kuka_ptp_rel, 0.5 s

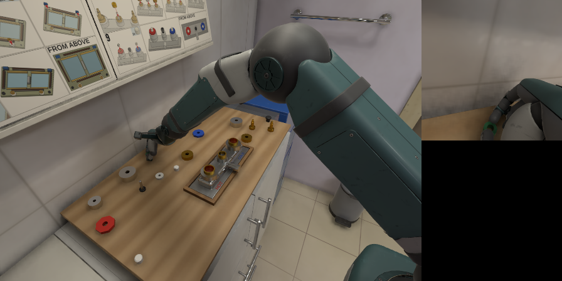R joints 14 49 85 2 39, 760 -139 57, 30 31 -90, 72 -69 0, 5, tips 18 32 107, 18 60 108, 7 44 66. Torso joints 582. Base. Camera 268 228 553, 43 -67 -61, -85 -52 -2

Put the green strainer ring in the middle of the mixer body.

PTP_REL {A1 3.94, A2 -10.08, A3 14.42, A4 -4.38, A5 -0.05}
GRIP(0.0)
